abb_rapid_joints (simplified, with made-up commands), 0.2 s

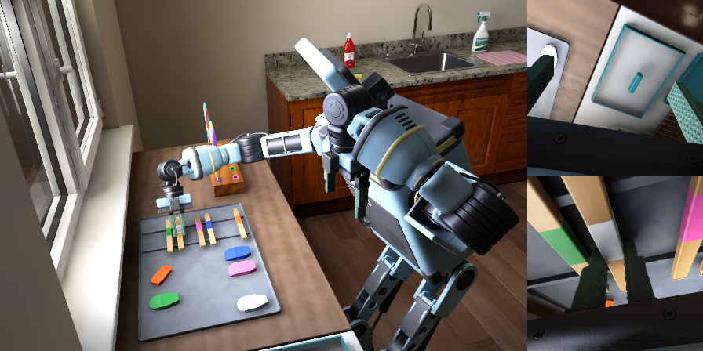R joints 95 45 -63 61 -83 83 111, 625 -337 27, 8 46 -88, -99 17 0, 17. L joints 157 49 -82 108 -49 115 -110, 353 238 385, 0 0 -100, 0 100 0, 110. Torso joints 413. Base. Camera 814 972 903, -32 -83 -47, -92 38 -6
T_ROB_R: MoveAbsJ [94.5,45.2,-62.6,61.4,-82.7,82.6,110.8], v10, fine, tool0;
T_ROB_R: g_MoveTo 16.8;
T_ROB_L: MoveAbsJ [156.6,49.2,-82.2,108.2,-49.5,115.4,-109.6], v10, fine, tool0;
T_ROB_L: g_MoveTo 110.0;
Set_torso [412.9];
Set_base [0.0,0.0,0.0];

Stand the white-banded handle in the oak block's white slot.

T_ROB_R: MoveAbsJ [98.6,45.7,-62.8,61.7,-83.9,86.1,111.0], v200, fine, tool0;
T_ROB_R: g_MoveTo 0.3;
Set_base [0.0,0.1,0.0];
